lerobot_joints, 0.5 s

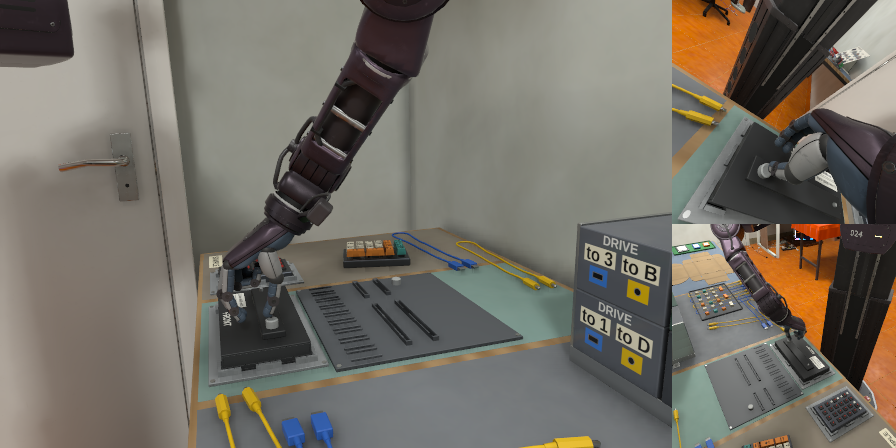R joints 66 53 -123 108 -79 42 84, 242 -166 55, 0 -3 -100, -71 70 -2, 20, tips 13 24 104, 20 57 105, 6 57 106, -9 34 56, -18 32 50. Torso joints 811. Base. Camera -119 -626 290, 73 64 -22, 65 -76 -5
{"j1.pos": 65.9, "j2.pos": 52.8, "j3.pos": -123.1, "j4.pos": 108.3, "j5.pos": -78.9, "j6.pos": 42.2, "j7.pos": 84.1, "grip.pos": 25, "thumb_x.pos": 12.8, "thumb_y.pos": 23.8, "thumb_z.pos": 104.2, "index_x.pos": 20.0, "index_y.pos": 56.7, "index_z.pos": 105.4, "middle_x.pos": 5.6, "middle_y.pos": 56.5, "middle_z.pos": 105.6, "ring_x.pos": -8.5, "ring_y.pos": 33.5, "ring_z.pos": 55.7, "little_x.pos": -18.2, "little_y.pos": 32.4, "little_z.pos": 50.2, "t1.pos": 811.4, "forward.pos": 0.0, "left.pos": 0.0, "turn_left.pos": 0.0}

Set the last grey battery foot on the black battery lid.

{"j1.pos": 65.8, "j2.pos": 53.9, "j3.pos": -115.0, "j4.pos": 98.2, "j5.pos": -65.4, "j6.pos": 40.6, "j7.pos": 86.1, "grip.pos": 33, "thumb_x.pos": 12.2, "thumb_y.pos": 19.2, "thumb_z.pos": 104.5, "index_x.pos": 20.0, "index_y.pos": 58.9, "index_z.pos": 105.4, "middle_x.pos": 5.6, "middle_y.pos": 58.7, "middle_z.pos": 105.6, "ring_x.pos": -8.6, "ring_y.pos": 33.4, "ring_z.pos": 55.6, "little_x.pos": -17.8, "little_y.pos": 32.8, "little_z.pos": 49.5, "t1.pos": 811.5, "forward.pos": 0.0, "left.pos": 0.3, "turn_left.pos": 0.0}
